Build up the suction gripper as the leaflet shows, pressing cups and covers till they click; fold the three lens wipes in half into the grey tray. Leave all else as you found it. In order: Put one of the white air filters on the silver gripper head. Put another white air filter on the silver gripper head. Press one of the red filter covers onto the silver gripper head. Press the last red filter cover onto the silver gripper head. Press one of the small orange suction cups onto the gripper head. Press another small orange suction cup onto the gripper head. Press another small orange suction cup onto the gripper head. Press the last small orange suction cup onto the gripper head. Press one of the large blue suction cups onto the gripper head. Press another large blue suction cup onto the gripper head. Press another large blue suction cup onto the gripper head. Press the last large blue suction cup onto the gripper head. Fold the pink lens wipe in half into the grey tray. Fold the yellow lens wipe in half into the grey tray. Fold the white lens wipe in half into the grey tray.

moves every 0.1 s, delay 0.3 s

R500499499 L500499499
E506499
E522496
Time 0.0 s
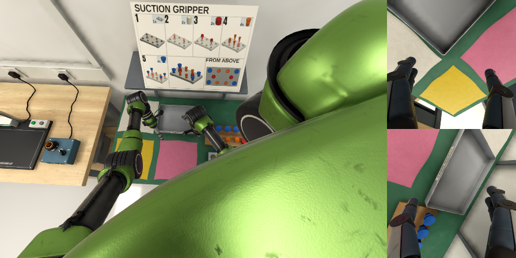C569 R494719341472588539450452572126t500425646i512574647m488574647e550653261 L440722340500600500557500418126t500575645i512426647m488426647e439639273 E465569

E547491
E575485
E602480
E626475
E646471
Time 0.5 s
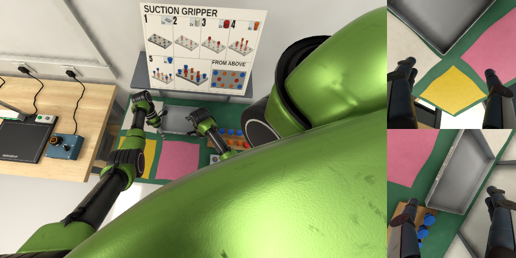C568 R499719341474588540453452574126t500425646i512574647m488574647e551653258 L445723343500600500553500415126t500575645i512426647m488426647e441639276 E469568

E661468
E671466
E675465
E674466
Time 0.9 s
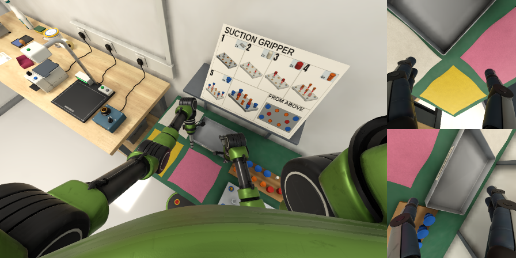C564 R543716325493588547489452587126t500425646i512574647m488574647e556651228 L495720349500600500513500401126t500575645i512426647m488426647e463636290 E497563

E666467
E653470
E635473
E612478
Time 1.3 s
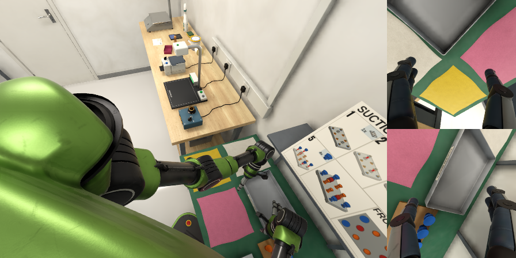C556 R593723272526588540549452573126t500425646i512574647m488574647e538657191 L572726322500600500444500417126t500575645i512426647m488426647e509643298 E540554

E586483
E556489
hold
hold
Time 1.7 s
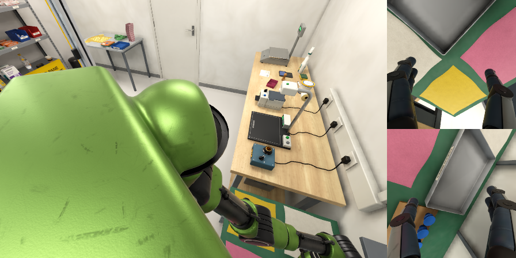C548 R597723205546588515584452527126t500425646i512574647m488574647e505658175 L612727257500600500405500469126t500575645i512426647m488426647e549643278 E575547

hold
hold
hold
hold
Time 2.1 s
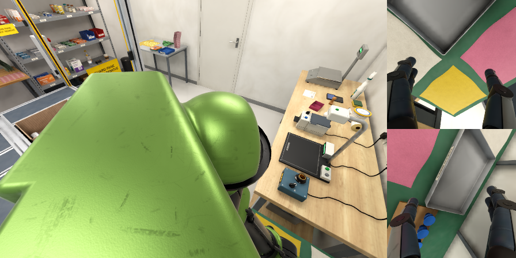C545 R595724187548588505587452508126t500425646i512574647m488574647e498659178 L621728234500600500400500491126t500575645i512426647m488426647e563644268 E586545

hold
B499501497
B496503488
B492506476
B488510463
B484513452
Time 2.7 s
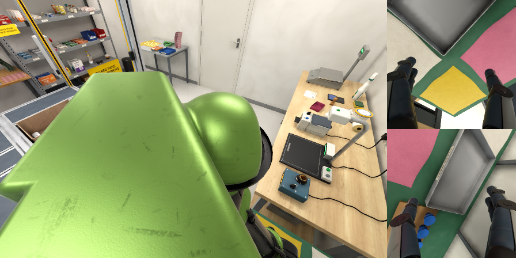C545 R594724186548588504588452507126t500425646i512574647m488574647e498659178 L621728233500600500400500492126t500575645i512426647m488426647e564644268 E586545

B481516442
B479518434
B477520427
B476522423
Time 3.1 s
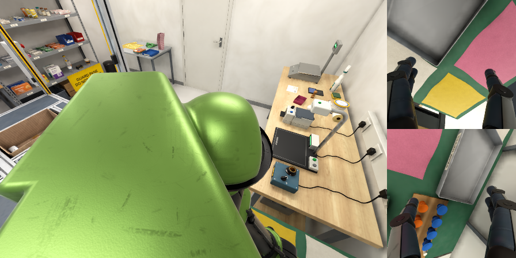C545 R586723179548588503588452504126t500425646i512574647m488574647e491657174 L615726225500600500400500495126t500575645i512426647m488426647e558643263 E586545

B476522422
B476522423
B477521426
B478519431
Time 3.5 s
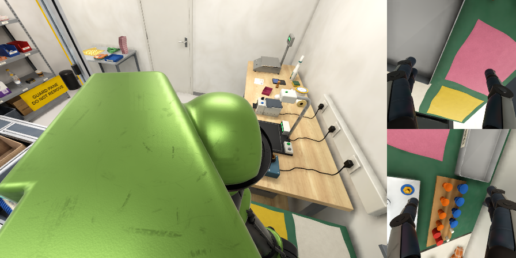C545 R589726180548588503588452504126t500425646i512574647m488574647e494660175 L617729227500600500400500495126t500575645i512426647m488426647e561646265 E586545

B481517438
B483514447
B487511458
B491507471
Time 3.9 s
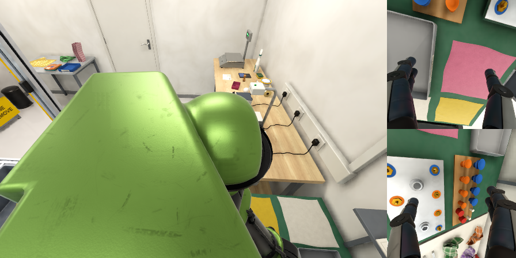C545 R586724182548588503588452504126t500425646i512574647m488574647e492659176 L614728228500600500400500495126t500575645i512426647m488426647e559644265 E586545

B495504484
hold
hold
hold
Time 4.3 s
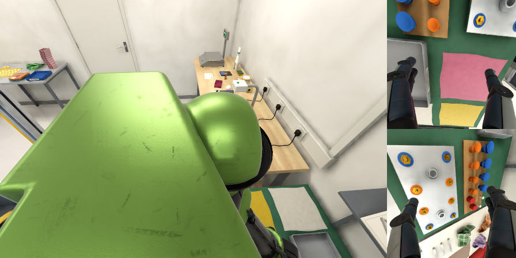C546 R587724178548588503588452505126t500425646i512574647m488574647e491659172 L615728225500600500400500494126t500575645i512426647m488426647e559644261 E586545

hold
hold
E499500
E489503
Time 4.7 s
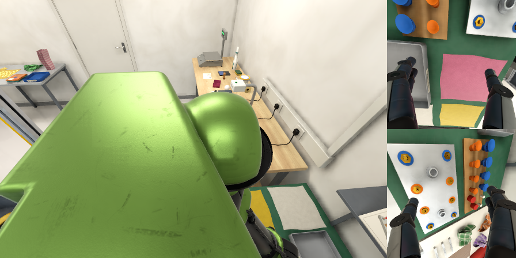C546 R587725179548588503588452505126t500425646i512574647m488574647e490659173 L614728225500600500400500494126t500575645i512426647m488426647e557644261 E586545

E468508
E439514
E408521
E381528
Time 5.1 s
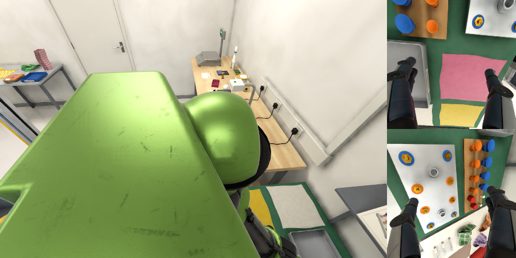C546 R587724179548588504588452506126t500425646i512574647m488574647e490659172 L614728226500600500400500493126t500575645i512426647m488426647e557645262 E585545

E358533
E342537
E333539
E332540
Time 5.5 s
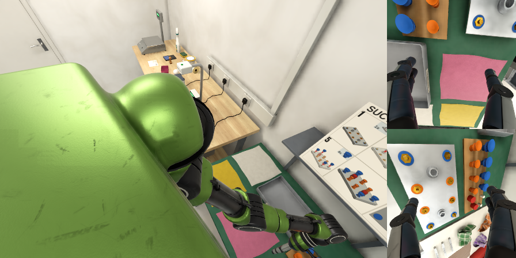C550 R603720213544588520580452536126t500425646i512574647m488574647e514654173 L612723266500600500409500459126t500575645i512426647m488426647e547640280 E562551

E338539
E351535
E371530
E397524
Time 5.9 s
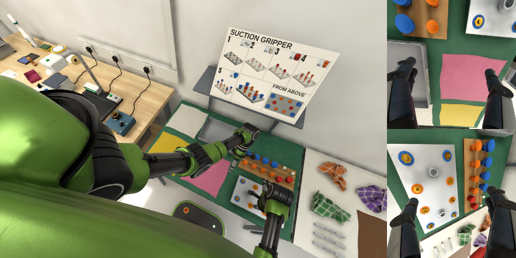C559 R587717285521588543540452578126t500425646i512574647m488574647e543652198 L561721332500600500455500411126t500575645i512426647m488426647e501638301 E527559

E428517
hold
hold
hold
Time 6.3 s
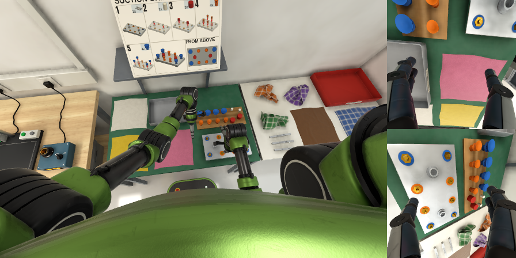C567 R546717327494588547489452587126t500425646i512574647m488574647e558652231 L498721351500600500513500401126t500575645i512426647m488426647e466637292 E491567

hold
hold
hold
hold
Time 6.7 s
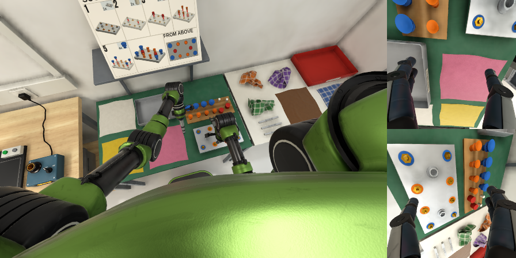C569 R530711335487588546477452585126t500425646i512574647m488574647e555646240 L479715352500600500526500403126t500575645i512426647m488426647e455631289 E485569

L496504503506503498500
R500499499500499500500 L493508507512507496500
R501498499500497499500 L491510508516510494500
R502497500499495498500 L491509508518511494500
R502496500499493498500 L490507507518512495500
R503496500499492497500 L490505507518513496500
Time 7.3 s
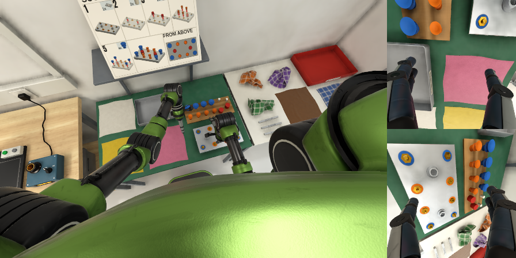C569 R530711335487588546477452585126t500425646i512574647m488574647e555646240 L478716353502600505523504403126t500575645i512426647m488426647e454633287 E485569

R504496500499490497500 L490503505518513497500
R505495501499488496500 L491501504518514497500
R506494501498487496500 L491499502517514498500
R506494501498486496500 L491497501517515499500
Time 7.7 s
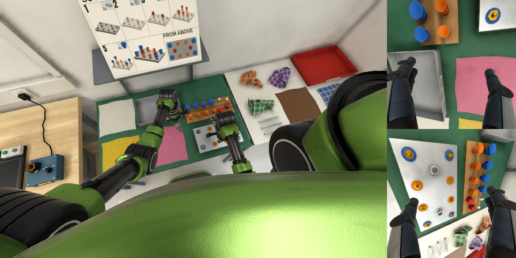C569 R531710335486589544470454583126t500425646i512574647m488574647e555646241 L475719357510597524511523403126t500575645i512426647m488426647e451638279 E485569

R506494501498486495500 L492496498516515500500
R506494501498486495500 L493495497516516501500
R506494501498486495500 L493494495516516502500
R507494501498486496500 L494493493515516502500
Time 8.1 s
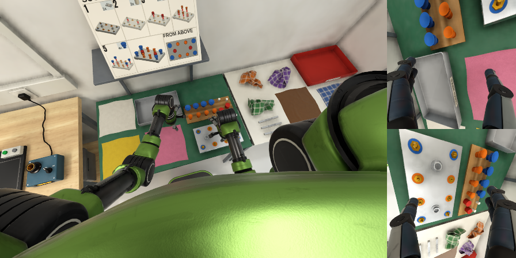C569 R533709335483590540456457579126t500425646i512574647m488574647e554646243 L472719359518590540496542409126t500575645i512426647m488426647e448643269 E485569

R507493501498485496500 L494492491514516503500
R506493501498485495500 L495492489514517504500
R506494501498485495500 L496492488513517504500
R506494501498486495500 L497492487513518505500
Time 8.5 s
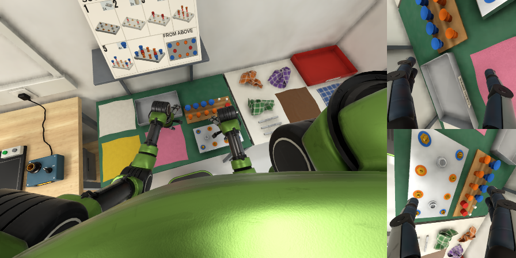C569 R535707336481592535440462570126t500425646i512574647m488574647e553647245 L470716358526581553477558422126t500575645i512426647m488426647e446646259 E485569

R506494501498486495500 L498491486512518505500
R506494501498486495500 L498491484511518506500
R506494501498486496500 L498492482511518507500
R506494501499486496500 L499493481510518508500
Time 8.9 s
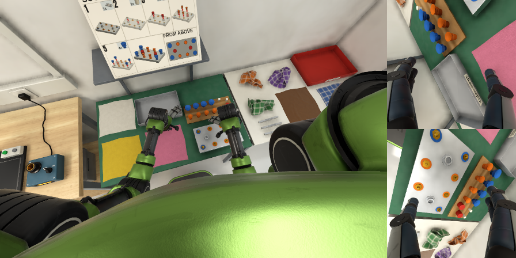C569 R537705337481594529427467559126t500425646i512574647m488574647e553647246 L469714354534574558460567438126t500575645i512426647m488426647e444648249 E485569

R506494501499485496500 L500493480510518508500
R506494501498485495500 L500493480509518508500
R506494501498485495500 L500494479508519508500
R506493501498486495500 L500495478507519509500
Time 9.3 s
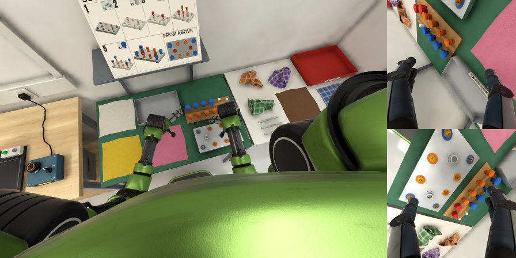C569 R539703337481595524416472547126t500425646i512574647m488574647e553647248 L469711349541570559443570457126t500575645i512426647m488426647e443649240 E485569

R506494501498486495500 L501496477507519509500
R506493501498486495500 L501495476507518510500
R506494501498486496500 L501496476507518510500
R506493501498485496500 L500497475506518510500
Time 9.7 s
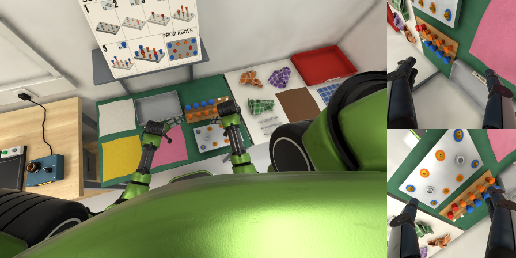C569 R541701338483597519408477532126t500425646i512574647m488574647e552647249 L469709342546569556429566477126t500575645i512426647m488426647e442649231 E485569

R507494501499485496500 L500498475505519511500
R506494501499485495500 L500498475505519511500
R506494501498486495500 L500498475504519511500
R506494501498486495500 L499498475504518511500
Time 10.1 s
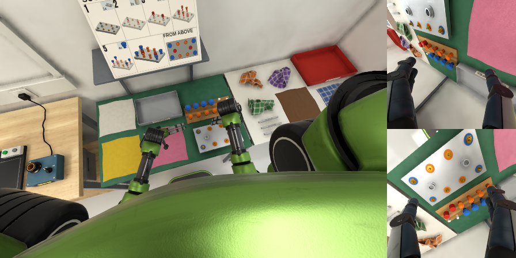C569 R543699339485598513403483517126t500425646i512574647m488574647e552648250 L469708334550571550419558498126t500575645i512426647m488426647e440648223 E485569

R506494501498486496500 L498499476504518511500
R506494501498486496500 L498500475504518512500
R506494501498486496500 L498500475504519512500
R506494501499485495500 L497500475503518512500
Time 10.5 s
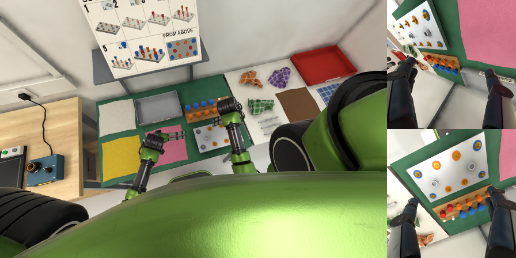C569 R546697339488599509401488500126t500425646i512574647m488574647e552648250 L469708326550575543414547519126t500575645i512426647m488426647e438647216 E485569

R506494501499485495500 L496500476503518512500
R506494501498485495500 L495500476503518512500
R506494501498486496500 L495499476503518512500
R505494501498487496500 L494499477502518512500
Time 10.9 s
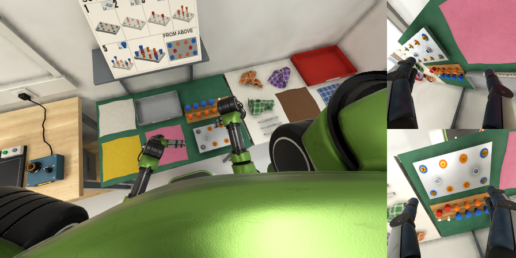C569 R548696340492600505402493484126t500425646i512574647m488574647e552648250 L468708318548580535414534539126t500575645i512426647m488426647e435645209 E485569

R505495500499488496500 L494499478502518512500
R504496501499490497500 L493499478502518513500
R504496500499491497500 L493499478503518513500
R503497500499493498500 L492499479503518513500
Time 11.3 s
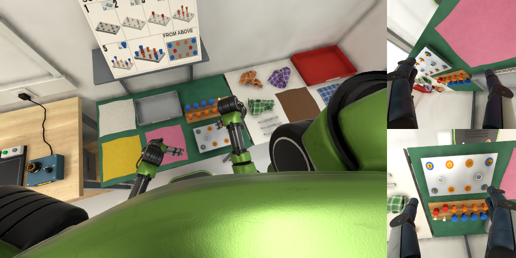C569 R550694340496600502405497468126t500425646i512574647m488574647e552648250 L466708310543586528421521557126t500575645i512426647m488426647e433642203 E485569

R502498500 L491498480502517513500
R501499500500497499500 L491498482502516513500
R501499500 L493498487502512509500
hold
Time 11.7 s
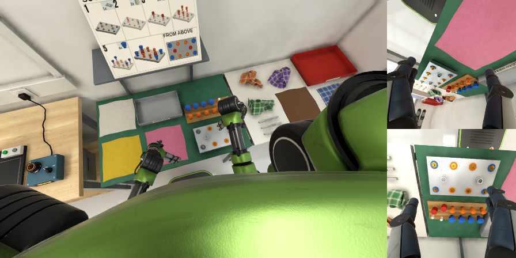C569 R551693341499600500409500459126t500425646i512574647m488574647e552648249 L464708303534591523432507573126t500575645i512426647m488426647e429640198 E485569

hold
hold
hold
R500502499 L500502500
